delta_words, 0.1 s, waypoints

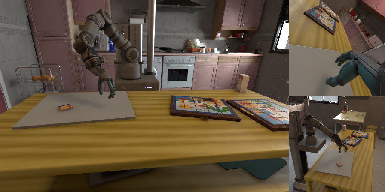R -155 210 612, -2 100 2, 81 2 -59, 51, tips 12 7 105, 18 71 105, 3 71 105. Base. Camera 1095, 1 33 94, 100 -2 0

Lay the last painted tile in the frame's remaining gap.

R left 44 near 8 tipaway 0 close 1t500500500i500500500m500500500 B500501500
